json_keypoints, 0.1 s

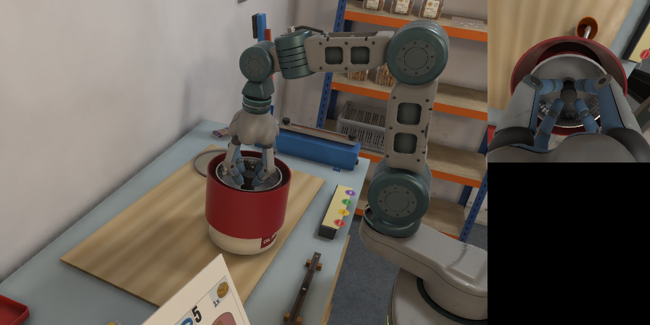R 532 -71 180, 0 0 -100, -87 49 0, 36, tips 0 -28 158, 27 0 158, 0 27 157, -27 0 158. Base. Camera 272 756 695, 28 -83 -49, -93 -36 9
{"arm": {"points": [531.9, -70.6, 299.7, 556.5, -84.7, 179.8, 508.1, -57.2, 179.5], "thumb": [0.0, -27.6, 157.6], "index": [27.4, 0.0, 157.5], "middle": [0.0, 27.1, 157.3], "ring": [-27.3, 0.0, 157.7]}, "base": [0.0, 0.0, 0.000]}

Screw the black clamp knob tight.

{"arm": {"points": [531.0, -70.2, 298.7, 555.5, -84.3, 178.8, 507.3, -56.9, 178.6], "thumb": [0.0, -27.0, 157.6], "index": [27.6, 0.0, 157.5], "middle": [0.0, 27.2, 157.2], "ring": [-26.7, 0.0, 157.6]}, "base": [0.1, 0.0, 0.000]}
